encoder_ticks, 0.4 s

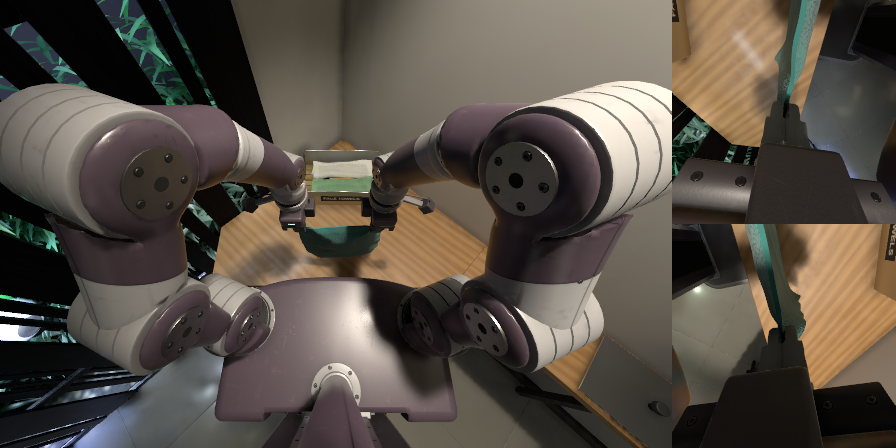R joints -21 -7 27 127 0 32 -68, 289 -102 1093, 1 0 -100, 100 -1 1, 4. L joints -23 -8 30 125 0 33 -68, 289 94 1093, 1 0 -100, -100 1 -1, 4. Torso joints 809. Base. Head 0 63. Camera 4 1 1665, 45 0 -89, 0 -100 0
1809,1969,2357,3497,2045,2410,1271,4,1789,1957,2385,3472,2045,2422,1280,4,809,0,0,2048,2050,2764

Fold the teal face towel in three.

1809,1969,2357,3497,2045,2410,1270,2,1789,1956,2385,3472,2045,2422,1281,0,809,0,0,2048,2050,2764
